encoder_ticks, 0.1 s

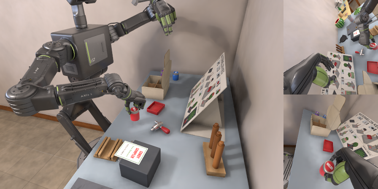R joints 71 60 -79 113 95 -54 -13, 414 -155 89, -13 7 -99, 46 89 0, 24, tips 15 19 124, 15 72 125, 7 43 64, -10 41 57, -21 40 52. L joints 115 39 -74 102 90 -78 12, 481 86 405, 28 11 -95, -62 78 -9, 22, tips 15 -28 124, 24 -65 125, 6 -65 125, -10 -40 66, -21 -39 59. Torso joints 447. Base. Camera 778 -726 571, -42 75 -51, 89 46 -5
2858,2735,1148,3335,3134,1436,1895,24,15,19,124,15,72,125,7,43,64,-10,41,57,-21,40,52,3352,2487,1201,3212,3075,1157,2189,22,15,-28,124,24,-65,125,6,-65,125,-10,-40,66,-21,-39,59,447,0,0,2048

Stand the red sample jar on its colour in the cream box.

2896,2700,1163,3365,3121,1402,1975,9,16,37,120,17,54,120,7,44,63,-11,42,56,-21,40,52,3351,2487,1200,3211,3075,1157,2189,22,15,-28,124,24,-66,125,6,-65,125,-10,-40,66,-21,-40,59,447,0,0,2048
